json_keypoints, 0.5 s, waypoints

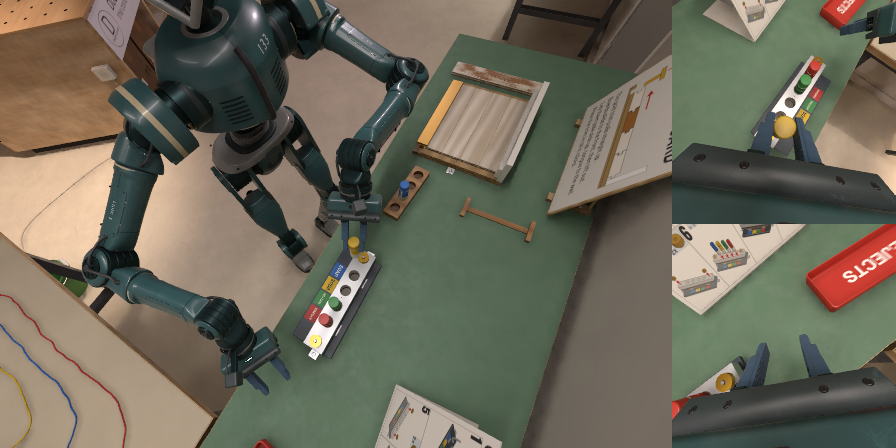R 549 -430 933, 61 -16 -77, -25 -97 1, 43. L 494 -97 1008, 34 -51 -79, -82 -57 1, 26. Base. Camera 695 -250 1663, -37 23 -90, 73 68 -13
{"right": {"points": [475.3, -410.3, 1025.9, 556.7, -399.1, 933.0, 541.2, -460.4, 933.5]}, "left": {"points": [452.3, -35.3, 1102.0, 474.9, -109.6, 1007.8, 512.4, -83.7, 1007.4]}, "base": [0.0, 0.0, 0.000]}

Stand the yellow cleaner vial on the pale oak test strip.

{"right": {"points": [475.2, -410.2, 1025.9, 556.7, -398.8, 933.0, 541.2, -460.2, 933.4]}, "left": {"points": [482.2, -110.7, 1067.5, 507.7, -183.3, 973.6, 538.1, -163.5, 973.6]}, "base": [0.2, 0.1, 0.000]}
